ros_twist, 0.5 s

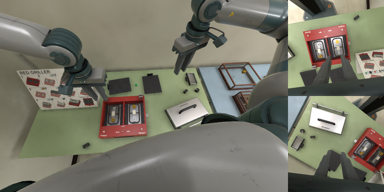R 407 -301 379, 0 1 -100, -19 98 1, 30. L 409 89 335, 0 0 -100, 28 96 0, 30. Base. Camera 118 -24 779, 46 -15 -87, -32 -95 0

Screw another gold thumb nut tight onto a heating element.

right_twist: {linear: {x: 0.000, y: 0.000, z: 0.000}, angular: {x: 0.00, y: 0.00, z: 0.00}}
right_gripper: {position: 0.030}
left_twist: {linear: {x: 0.000, y: 0.000, z: 0.000}, angular: {x: 0.00, y: 0.00, z: 0.00}}
left_gripper: {position: 0.030}
cmd_vel: {linear: {x: 0.027, y: 0.161}, angular: {z: -0.554}}
